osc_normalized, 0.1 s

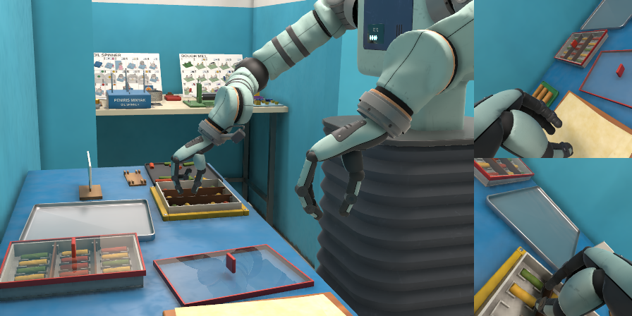R 470 -86 848, 0 0 -100, 99 -11 0, 7, tips 13 26 104, 13 53 105, 6 37 63. L 388 430 963, 0 0 -100, -98 17 0, 22, tips 13 -22 105, 17 -56 105, 3 -57 105. Base. Camera 673 1021 1166, -26 -94 -22, -96 26 2

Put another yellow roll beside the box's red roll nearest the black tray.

[-0.044, -0.133, 0.020, 0.000, -0.002, 0.068, 0.81, 0.000, 0.000, 0.000, 0.000, 0.000, 0.000, 0.000, 0.000, 0.000, 0.001, 0.002, -0.001, 0.000, 0.000, 0.000, 0.45, 0.000, 0.000, 0.000, 0.000, 0.000, 0.000, 0.000, 0.000, 0.000, 0.000, 0.000, 0.000]
